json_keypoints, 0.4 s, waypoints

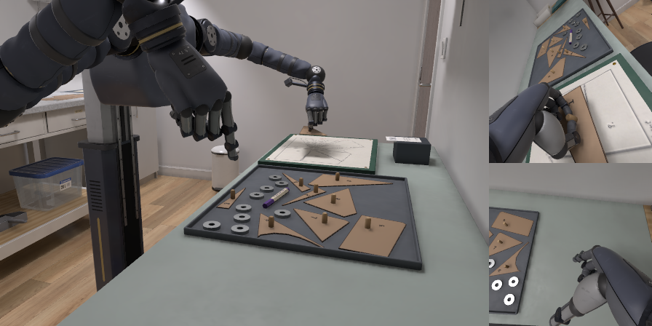R 426 -456 255, -26 48 -84, 88 -23 -41, 72, tips 15 -12 123, 15 106 124, 6 44 75, -10 40 66, -21 39 60. L 397 468 100, 1 -4 -100, -25 97 -4, 2, tips 18 -33 106, 18 -57 108, 6 -44 69, -10 -41 62, -21 -40 56. Base. Camera 687 -977 363, -34 90 -26, 94 35 0
{"right": {"points": [457.1, -513.0, 355.4, 385.0, -445.0, 273.6, 466.2, -466.3, 236.0], "thumb": [15.1, -12.3, 123.0], "index": [15.4, 105.6, 123.8], "middle": [6.0, 43.7, 74.6], "ring": [-9.7, 39.8, 66.2], "little": [-21.5, 39.0, 59.9]}, "left": {"points": [395.4, 472.6, 219.5, 394.3, 478.5, 99.1, 399.9, 457.2, 100.1], "thumb": [18.2, -33.4, 106.3], "index": [18.4, -56.9, 108.4], "middle": [6.3, -44.1, 69.4], "ring": [-9.8, -41.1, 61.5], "little": [-21.0, -40.2, 55.6]}, "base": [0.0, 0.0, 0.000]}

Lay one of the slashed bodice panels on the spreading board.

{"right": {"points": [457.3, -513.0, 355.3, 385.1, -445.2, 273.5, 466.3, -466.4, 235.9], "thumb": [14.9, -12.0, 123.1], "index": [15.4, 105.7, 124.1], "middle": [5.9, 43.4, 74.6], "ring": [-9.8, 39.8, 66.1], "little": [-21.3, 39.0, 59.8]}, "left": {"points": [345.0, 557.9, 218.1, 344.1, 562.1, 97.7, 348.8, 542.3, 98.7], "thumb": [17.2, -34.4, 105.3], "index": [19.4, -53.9, 106.4], "middle": [6.2, -44.1, 69.3], "ring": [-9.9, -41.1, 61.8], "little": [-20.6, -40.2, 55.6]}}
